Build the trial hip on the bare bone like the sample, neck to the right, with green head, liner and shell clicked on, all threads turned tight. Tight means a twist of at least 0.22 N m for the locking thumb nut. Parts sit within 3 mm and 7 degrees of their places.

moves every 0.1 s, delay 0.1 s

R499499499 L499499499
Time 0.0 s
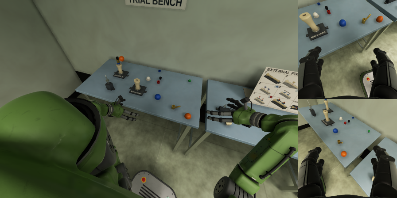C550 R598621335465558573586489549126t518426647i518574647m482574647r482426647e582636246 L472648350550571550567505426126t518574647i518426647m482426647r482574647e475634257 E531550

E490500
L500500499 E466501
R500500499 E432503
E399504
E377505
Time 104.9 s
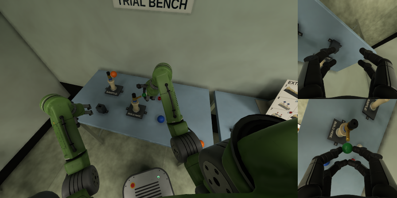C552 R502634362473591531487464592021t518483646i518519647m482506642r482494642e542615280 L406645333482591538410500457059t518538647i518463647m482462647r482538646e446628249 E485552

R492510503500500501500i503477491
R490512504i503477491
R491510503i503477491
R494505501i503477491
Ri503477491
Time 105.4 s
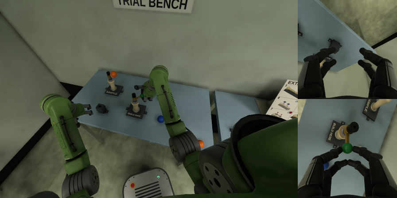C552 R498638364473591531487464593021t518483646i518519647m482506642r482494642e541617281 L406645333482591538410500457059t518538647i518463647m482462647r482538646e446628249 E485552

Ri502477491
Ri502477491
Ri502477491
R500501500t501522489i502468484m500484491r500516491
R499502500t501525487i502463480m500479488r500520488
R497504500t500527486i502462479m500478487r500522487
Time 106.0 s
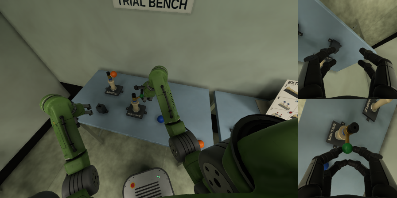C552 R498638364472591531487464592021t518483646i518519647m482506641r482495642e541617281 L406645333482591538410500457059t518538647i518463647m482462647r482538646e446628249 E485552

R494506500t500526487i502461479m500478488
R492508501i502461479
R491509501i502461480
R492509501i502461479
R492509501i502461479
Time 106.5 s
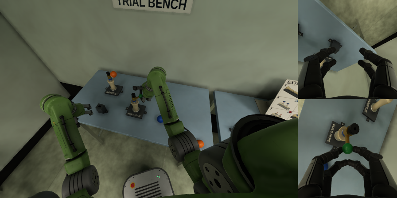C552 R496640365472591532487464592020t518484646i518519647m482505642r482495642e539618282 L406644333482591538410500457059t518538647i518463647m482462647r482538646e445628250 E485552

hold
R493509500
R494508500
R497506500
R499504499
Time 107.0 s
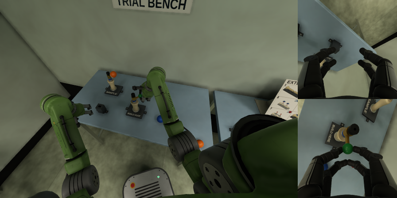C552 R495640365472590532487463592020t518484645i518520647m482505642r482495642e539618282 L406644333482590539410500457059t518538647i518463647m482462647r482538646e445628250 E485552

R500501498
R500500498
hold
hold
hold
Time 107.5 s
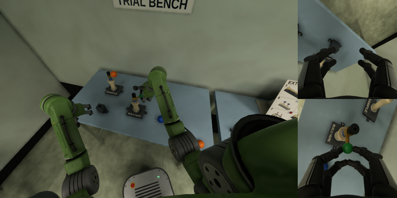C552 R497639364472591531487464592020t518484646i518519647m482505642r482495642e540618281 L406645333482591538410500457059t518538647i518463647m482462647r482538646e446628249 E485552

R500501499t500513495i500479492m500489494r500512494
R500500499t499500500i500499500m500499500r500501500
R501499499t500499500i500501500m500501500r500499500
R502498498t500499500i500501500m500501500r500499500
R505495498t500499500i500501500m500501500r500499500
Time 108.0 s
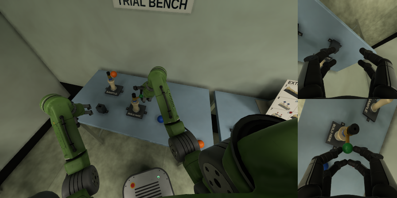C552 R497639364472591531487464592024t518482646i518522647m482507642r482493643e540618281 L406645333482591538410500457059t518538647i518463647m482462647r482538646e446628249 E485552

R508492497t500498500i500502500m500502500r500498500
R509491497t500491500i500507499m500514502r500486502
R508492497i500506499m500517503r500483503
R505495498t501494500m500516503r500484503
Rm500510502r500490502
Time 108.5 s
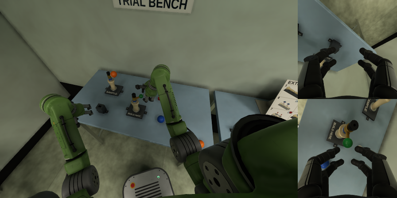C552 R501636363472591531487464592038t518473646i518527647m482520645r482480645e541616280 L406644333482591538410500457059t518538647i518463647m482462647r482538646e446628249 E485552

hold
Rt500499500m500503501r500497501
Rt500502500i500498500m500498500r500502500
Rt500508500i500492500m500492500r500508500
R501498499500499501500t500511500i500488500m500489500r500512500
Rt500511500i500488500m500489500r500511500
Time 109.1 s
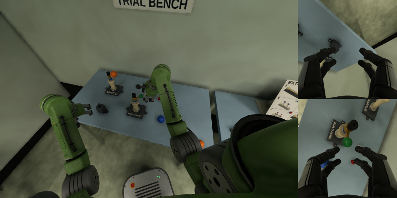C552 R501636363473591531487464592035t519475646i518526646m482525646r482475646e542616280 L406645333482591538410500457059t518538647i518463647m482462647r482538646e446628249 E485552

R500500499t500510500i500488500m500489500r500511500
R498502499t500511496i500484494m500484494r500516494
R496503500t500501500i500499500m500499500r500501500
R494505501t500501500i500497499m500497499r500503499
R492508501t500502500i500496500m500496499r500504499
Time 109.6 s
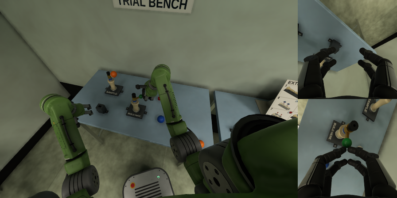C552 R500636363472591531486464592000t519491644i518507643m482507644r482493644e541616280 L406645333482591538410500457059t518538647i518463647m482462647r482538646e446628249 E485552

R489512501500500500500i500496500m500495498r500506498
R486515501r500504499
R484516501
R484514501m500497499r500503499
R486511500t501504499i500490496m500496498r500504498
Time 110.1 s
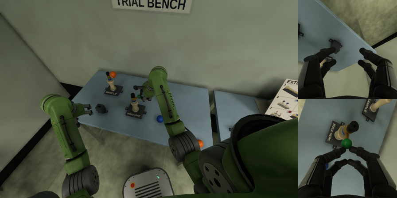C552 R496639365471590532487463592007t517490645i518512646m482507644r482493644e539618282 L405644333482590538410500457059t518538647i518463647m482462647r482538646e444628250 E485552

R488510500t501505499i500488496m500495498r500505498
R493505499i500487495m500493497r500507497
R498499498t502506499i500485495m500492497r500508497
R503493497t502507498i500484494m500491496r500509496
R507489496t501508497i500483493m500490496r500510495
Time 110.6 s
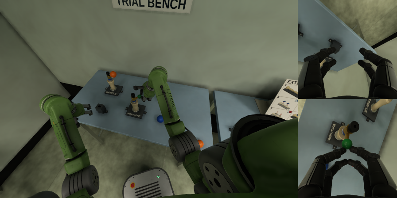C552 R497639364471590531487464592007t517490645i518513646m482506644r482494644e539617281 L405644333482591538410500457059t518538647i518463647m482462647r482538646e444628250 E485552

R506490496t501510496i500482492m500488495r500512494
Rt500507497i500489495m500490496r500510495
hold
Rt500497502i500506503m500504502r500495502
hold
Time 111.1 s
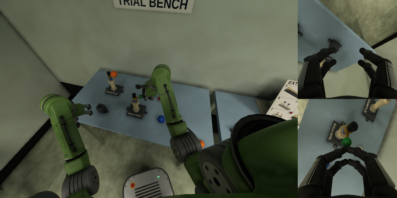C552 R500636363471591531487464592000t518493644i518505644m482506644r482494644e542616280 L406644333482591538410500457059t518538647i518463647m482462647r482538646e446628249 E485552

Rm500504502r500496502
hold
hold
R505495504502496498500t500495500i500505500m500505500r500495500
R510492512504490495500t500490500i500510500m500510500r500490500
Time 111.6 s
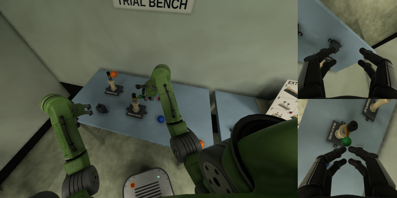C552 R500636363472591531487464592004t518490646i518510646m482510646r482490646e542616280 L406645332482591538410500457059t518538647i518463647m482462647r482538646e446628249 E485552

R509500527508481491500t500485500i500515500m500515500r500485500
R505512540511473487500t500483500i500517500m500518500r500482500
R501523549513465482500t500482500i500519500m500519500r500481500
R498528550515459479500t500482500i500519500m500519500r500481500
R496532548516455477500t500482500i500519500m500519500r500481500
